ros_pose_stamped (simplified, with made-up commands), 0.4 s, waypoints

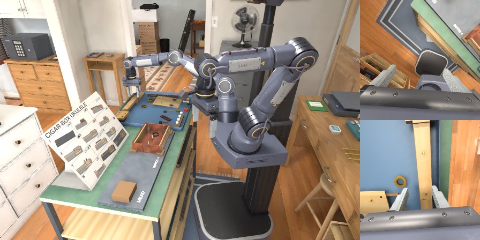R 601 -466 940, -1 1 -100, 94 -33 -1, 54. L 302 327 1151, 0 0 -100, 30 -96 0, 110. Base. Camera 480 1031 1606, -11 -85 -51, -99 14 -2
right_pose: {position: {x: 0.6013, y: -0.4660, z: 0.9404}, orientation: {x: -0.816, y: -0.577, z: 0.000, w: 0.005}}
right_gripper: {position: 0.0538}
left_pose: {position: {x: 0.3021, y: 0.3268, z: 1.1513}, orientation: {x: 0.989, y: 0.150, z: -0.001, w: 0.002}}
left_gripper: {position: 0.1100}
base: {forward: 0.0000, left: 0.0000, turn_left: 0.000}

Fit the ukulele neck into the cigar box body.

right_pose: {position: {x: 0.6099, y: -0.4848, z: 0.9287}, orientation: {x: -0.816, y: -0.577, z: -0.003, w: -0.005}}
left_pose: {position: {x: 0.3020, y: 0.3270, z: 1.1513}, orientation: {x: 0.989, y: 0.150, z: -0.001, w: 0.001}}
